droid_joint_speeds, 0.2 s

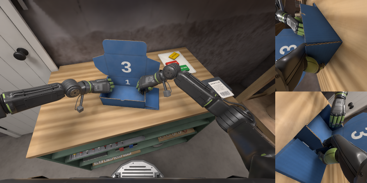R joints 49 26 -53 87 72 -64 -48, 516 -41 25, 20 3 -98, 6 100 4, 1, tips 16 47 120, 21 63 126, 4 62 126, -13 64 122, -27 65 109. L joints 70 57 -97 100 74 -13 -59, 544 182 28, 71 0 -70, 1 100 0, 5, tips 13 -39 124, 21 -58 124, 4 -60 124, -12 -60 122, -27 -63 109. Torso joints 458. Base. Head 0 52. Camera 96 1 560, 62 0 -78, 0 -100 0

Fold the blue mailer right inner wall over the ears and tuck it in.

[-0.10, 0.06, 0.11, 0.00, 0.20, 0.10, -0.20, 0.86, 0.000, -0.011, 0.001, 0.000, 0.009, -0.001, 0.000, -0.018, -0.002, 0.000, -0.015, 0.000, 0.000, -0.016, 0.000, 0.00, 0.00, 0.01, 0.00, -0.02, 0.00, 0.01, 1.00, 0.002, -0.008, -0.003, 0.001, 0.006, 0.001, 0.000, 0.000, 0.000, 0.000, 0.000, 0.000, 0.000, 0.000, 0.000, 0.000, 0.000, 0.000, 0.00, 0.00, 0.00]
